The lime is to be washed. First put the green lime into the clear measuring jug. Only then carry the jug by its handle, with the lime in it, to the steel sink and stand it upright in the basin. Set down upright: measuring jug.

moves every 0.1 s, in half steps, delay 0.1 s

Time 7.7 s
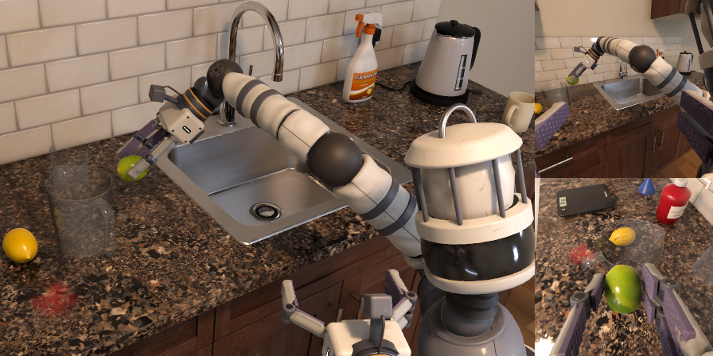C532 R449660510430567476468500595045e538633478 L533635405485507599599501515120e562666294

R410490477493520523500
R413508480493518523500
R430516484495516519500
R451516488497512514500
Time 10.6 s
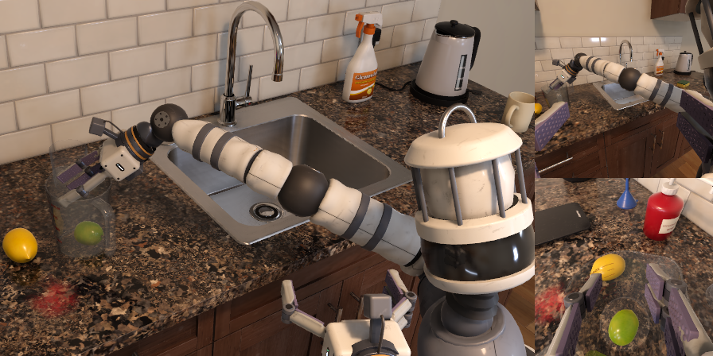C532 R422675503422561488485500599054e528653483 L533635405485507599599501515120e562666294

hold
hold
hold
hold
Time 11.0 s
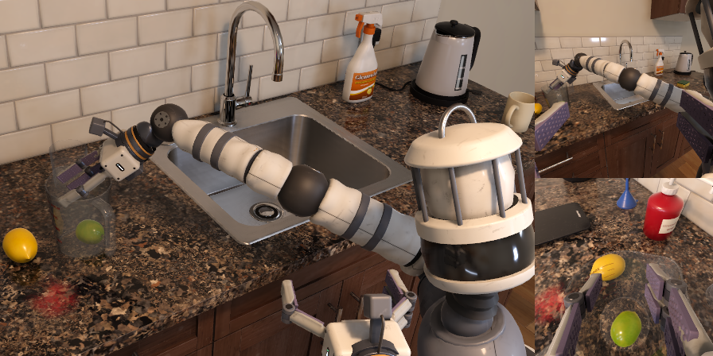C532 R422675503422561488485500599054e528653483 L533635405485507599599501515120e562666294

hold
R504470502499500510500
R510440501498498520497
R526428496497494523500
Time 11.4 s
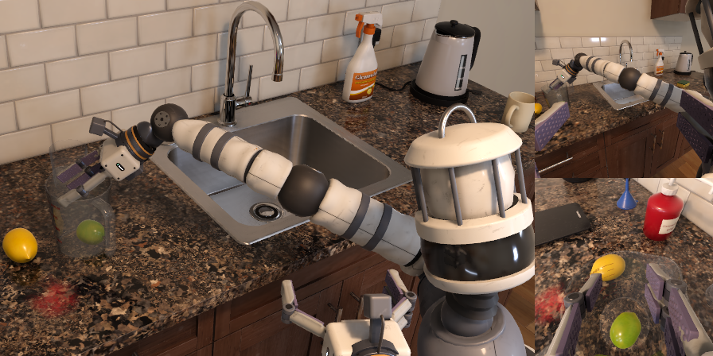C532 R422674504421560488485500599054e528651482 L533635405485507599599501515120e562666294

R543440493499488514493
R563456488502480503500
R579468483505472492495
R580484482508468486500
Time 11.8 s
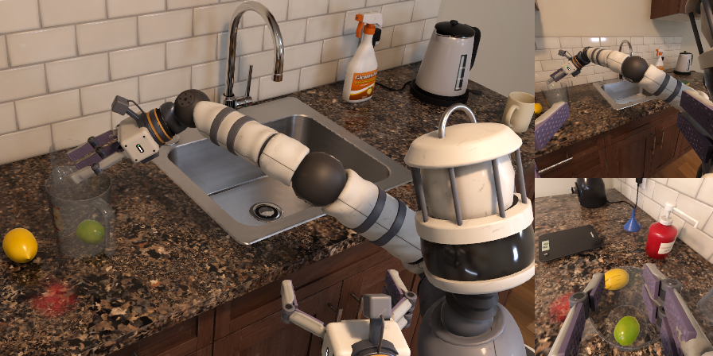C532 R430661502416550481477499597047e533639474 L533635405485507599599501515120e562666294

R571496483509466483496
R562506486508466481500
R552514490508466481495
R542530492509466483500
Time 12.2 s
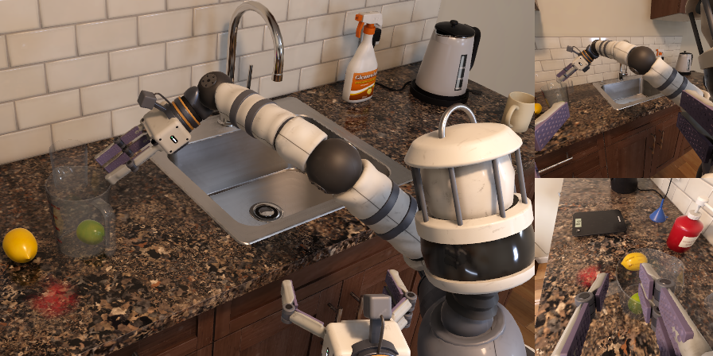C532 R445659499426559467456496590037e538633474 L533635405485507599599501515120e562666294

R531548493509466483496
R516572495509468483500
R506586499507470484500
R502578499504476488500
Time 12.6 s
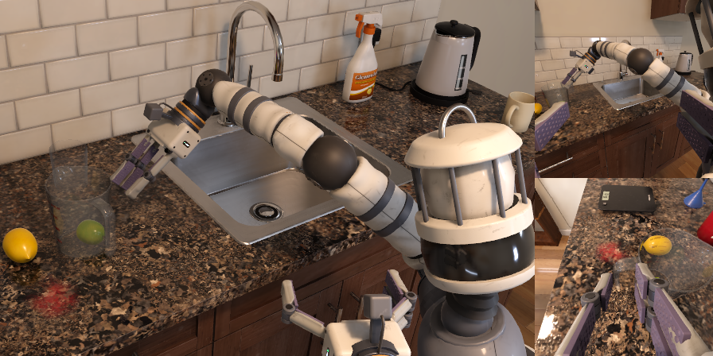C532 R452668497442569456437497577028e536636479 L533635405485507599599501515120e562666294

R502554499504484491500
R502526499502492496500
hold
hold
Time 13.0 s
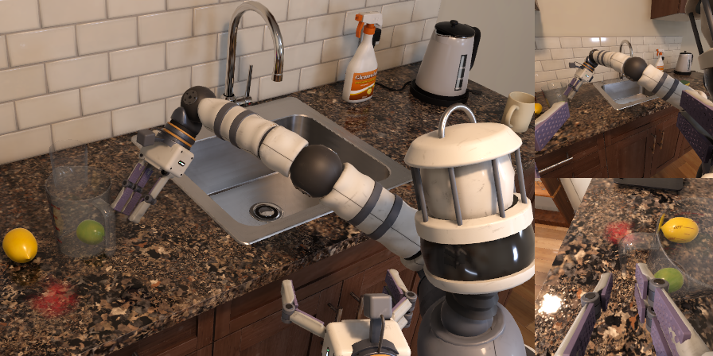C532 R452680497453573451427499569028e532643484 L533635405485507599599501515120e562666294

hold
R493510488499500498500
R485522479
R478530471
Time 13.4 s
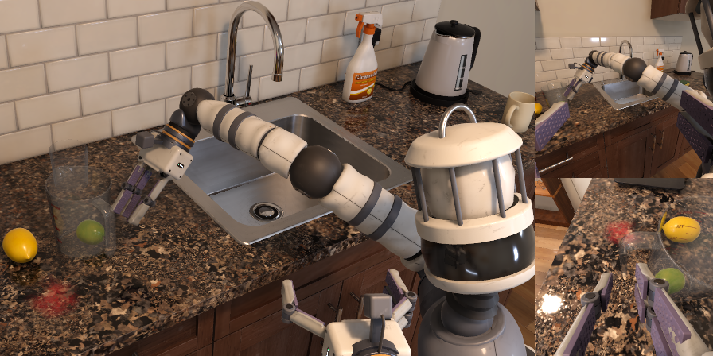C532 R451681496453573450427500569028e532644484 L533635405485507599599501515120e562666294

R477532469
R477530469
R476528472500500500472
R479522480
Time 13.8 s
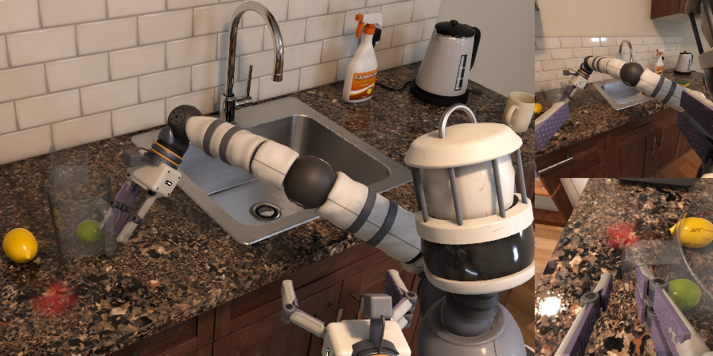C532 R446687490454573450427500569028e530647481 L533635405485507599599501515120e562666294

R485516486
hold
R498502497
R500500500
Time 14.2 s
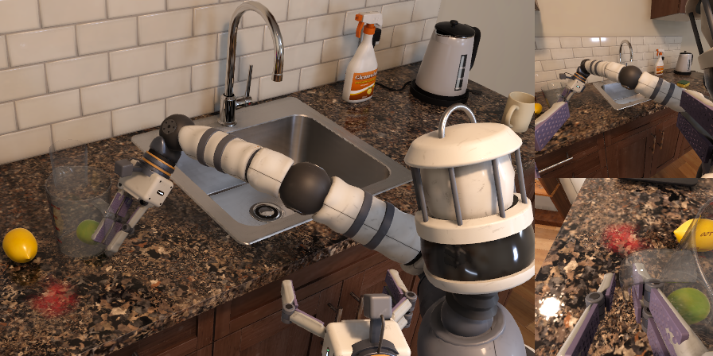C532 R444690487453573450427500569012e528650481 L533635405485507599599501515120e562666294

hold
hold
hold
hold
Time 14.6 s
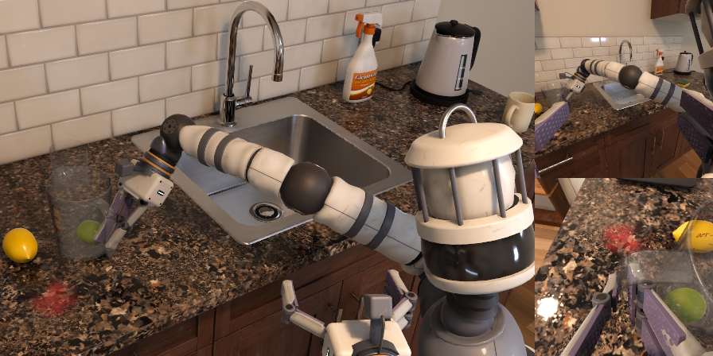C532 R444690487453573451427499569009e529650480 L533635405485507599599501515120e562666294

R505490504497500495500
R509476507
R509462511498502497500
R508458509
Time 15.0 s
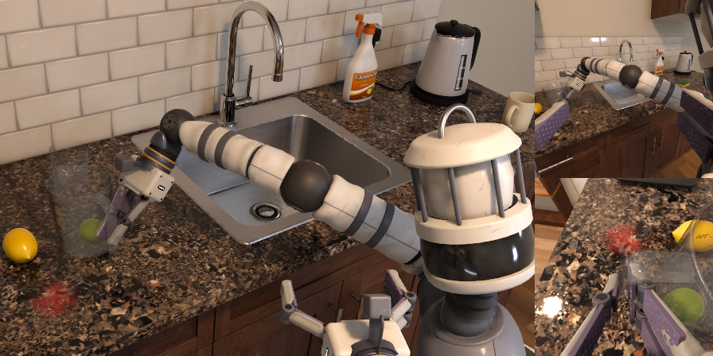C532 R445687488455574450427502569009e529650482 L533635405485507599599501515120e562666294

R505464509
R503476505
R500486504
hold
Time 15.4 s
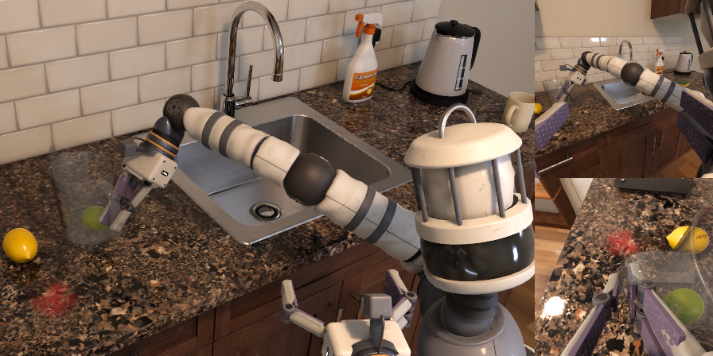C532 R446681490454574450428502569009e530648485 L533635405485507599599501515120e562666294

hold
hold
R521500532501506502500
R541498564501514502500
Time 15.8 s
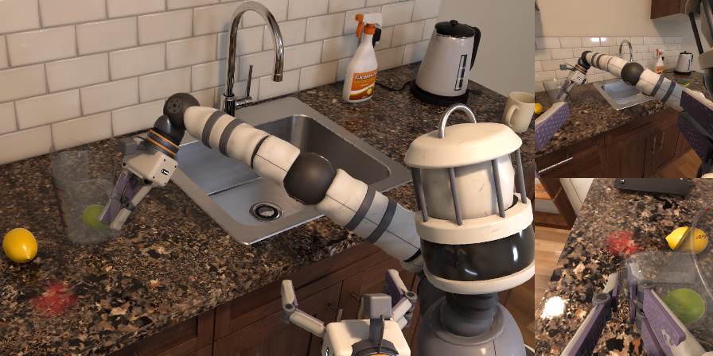C532 R446680490454574450428502569009e530648485 L533635405485507599599501515120e562666294

R557496587501520502500
R560498592502522499500
R562500596502522499500
R562498596503522498500e523470519
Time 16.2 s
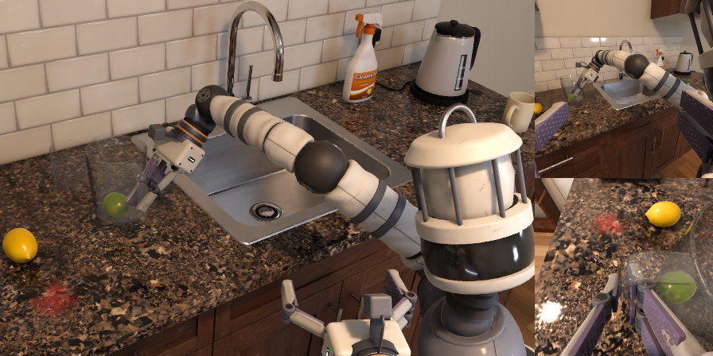C532 R457680507447573457438502579009e534640483 L533635405485507599599501515120e562666294

R564498595503522501500e524470525
R564498595503522501500
R562500596502522499500
R562498596502522499500
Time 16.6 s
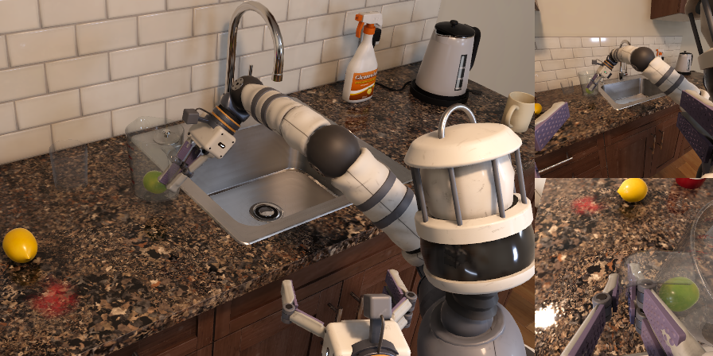C532 R469680526441573466451501587009e539635487 L533635405485507599599501515120e562666294

R562498596503522501500
R561498594503522501500
R561498594503522501500
R561500594502522499500
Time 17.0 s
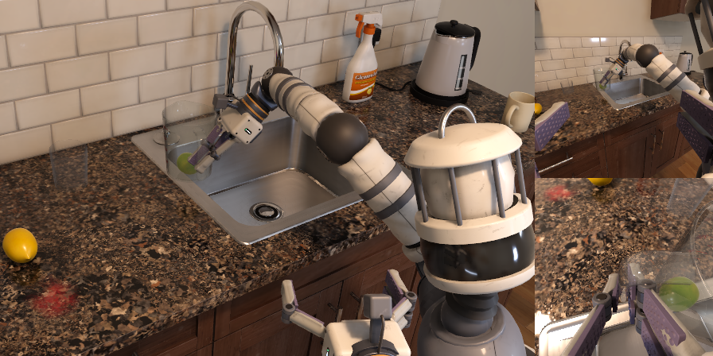C532 R482680545436573476465501594009e543633495 L533635405485507599599501515120e562666294

R559502591503522501500
R556508586503520501500
R543530568503516501500
R530556547502510499500
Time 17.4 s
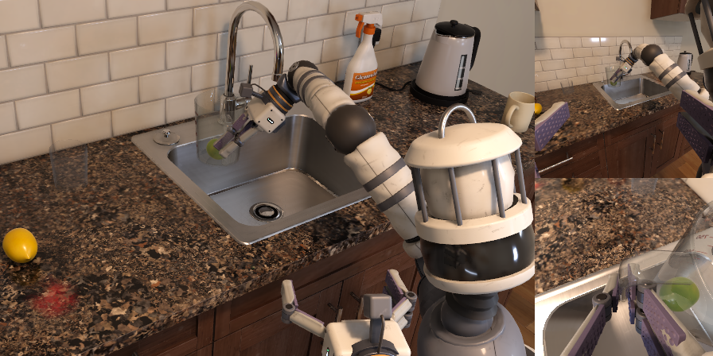C532 R493681563433573485478500598009e548633505 L533635405485507599599501515120e562666294

R515586526
R508602514
R503608505
R505606504
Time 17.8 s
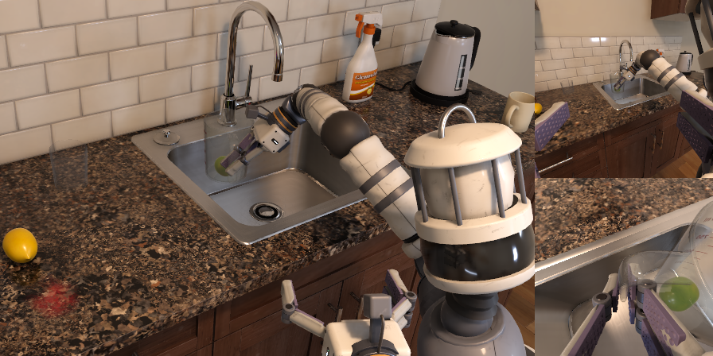C532 R496699568433573487481500598009e547639510 L533635405485507599599501515120e562666294

R505596504
R505586504
R504580502
R501576502
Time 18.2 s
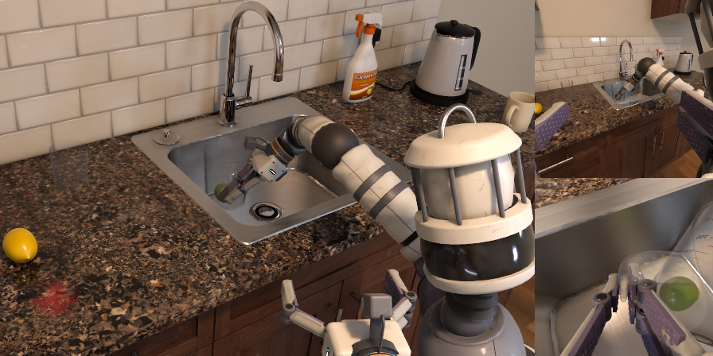C532 R497718569433573487481500598009e544648515 L533635405485507599599501515120e562666294

R501564502
R501550502
R503532501
R502522499500502500514
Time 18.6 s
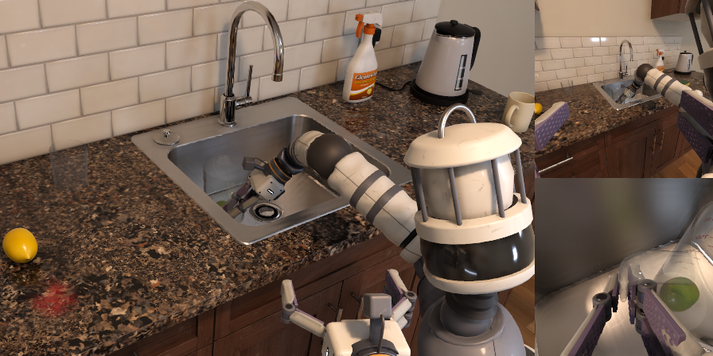C532 R497731569433573487481500598009e543655518 L533635405485507599599501515120e562666294

hold
R500508500
R501506502
hold
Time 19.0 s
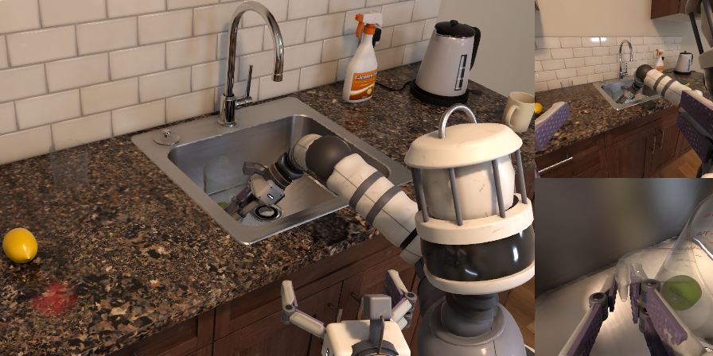C532 R497733569433573488482499598023e542656518 L533635405485507599599501515120e562666294

hold
R500498500500500500500
R500500500
hold
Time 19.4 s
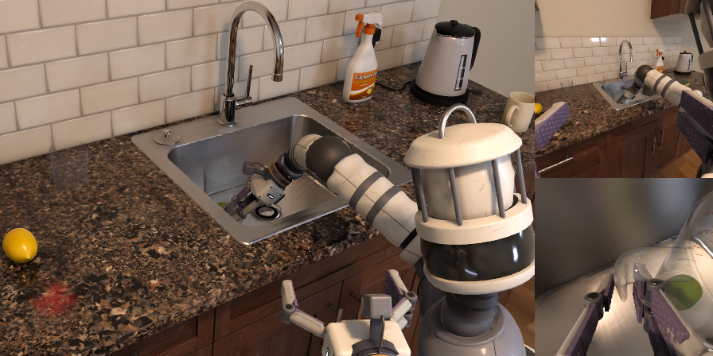C532 R497733569433573488482500598023e542657518 L533635405485507599599501515120e562666294

hold
R521482504
R542464508
R556452511
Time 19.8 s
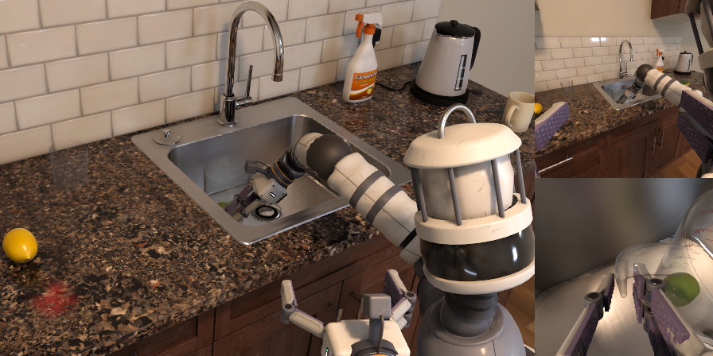C532 R500731570433573488482500598023e543656518 L533635405485507599599501515120e562666294

R556448511
R547434509
R536416506
R525400503
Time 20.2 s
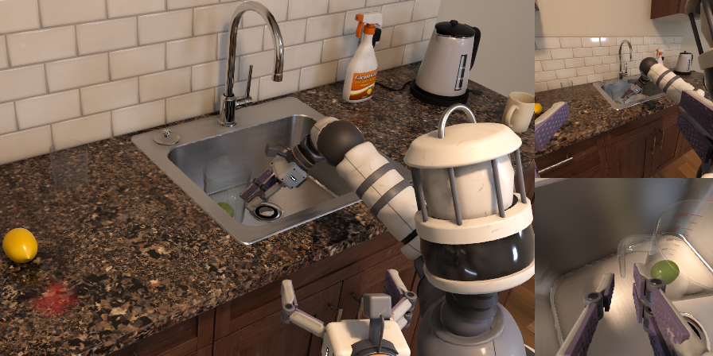C532 R509721571433573488482499598023e547648518 L533635405485507599599501515120e562666294

R518392503
R511390503
R507396500498498501540
R504414500498498501540
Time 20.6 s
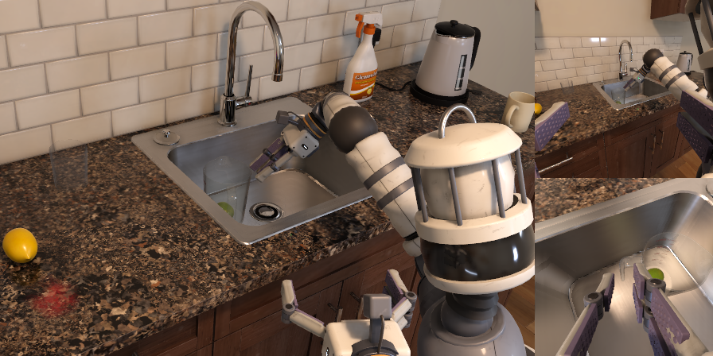C532 R514697572433573488482500598023e551638514 L533635405485507599599501515120e562666294

R504442500500500500540
R501470502500500500540
R500488500500500500540
R500498500500500500540
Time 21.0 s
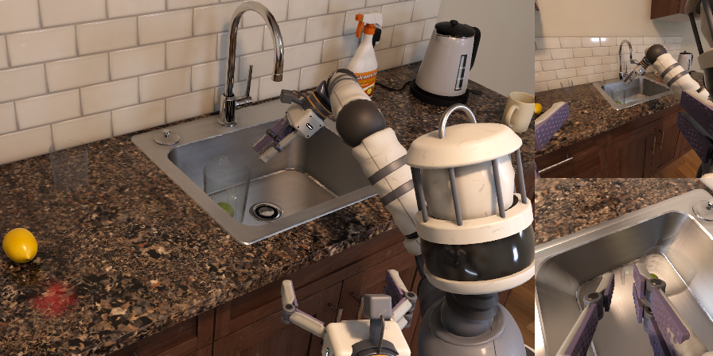C532 R514687572433573488482500598026e553634513 L533635405485507599599501515120e562666294

R500500500500500500540
R500500500500500500540
R500500500500500500540
R500500500500500500540
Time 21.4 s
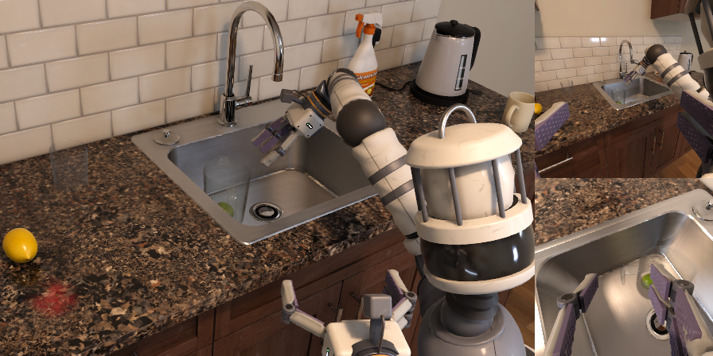C532 R514687572433573488482500598063e553634513 L533635405485507599599501515120e562666294

R500500500500500500540
R500500500500500500540
R500500500500500500526
hold
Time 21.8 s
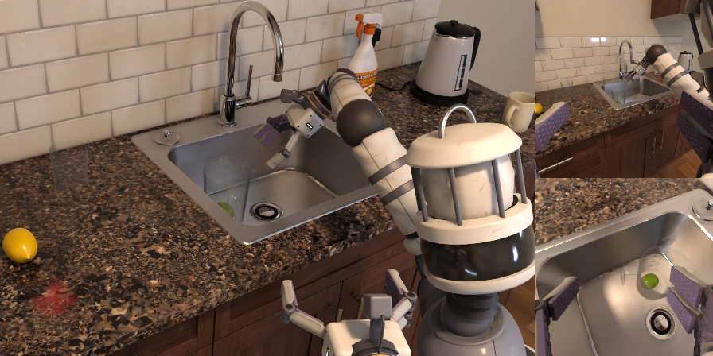C532 R514687572433573488482500598103e553634512 L533635405485507599599501515120e562666294

hold
hold
hold
hold
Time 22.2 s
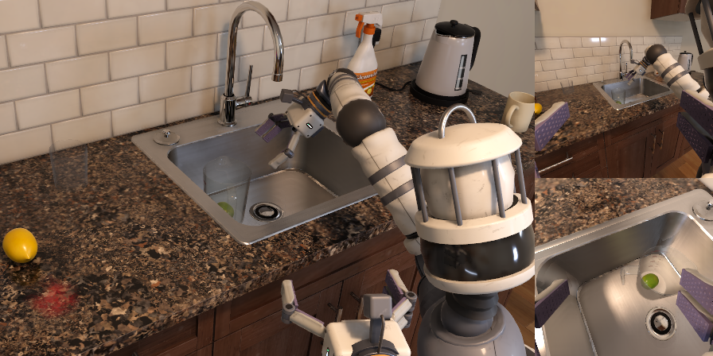C532 R514687572433573488482500598120e553634512 L533635405485507599599501515120e562666294

hold
hold
hold
hold
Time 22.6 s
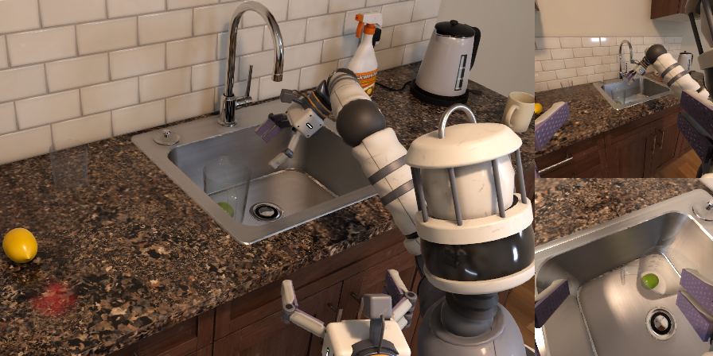C532 R514687572433573488482500598120e553634512 L533635405485507599599501515120e562666294

hold
hold
hold
hold
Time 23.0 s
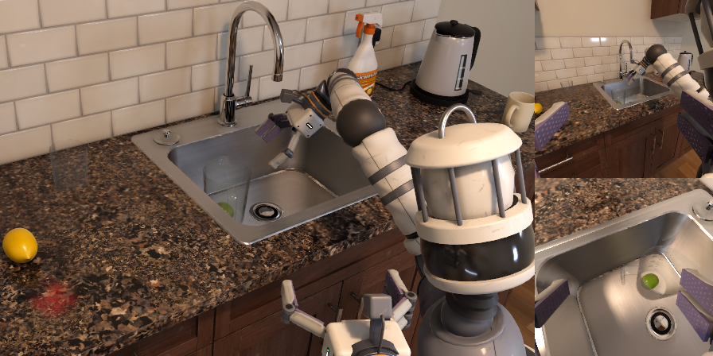C532 R514687572433573488482500598120e553634512 L533635405485507599599501515120e562666294

done
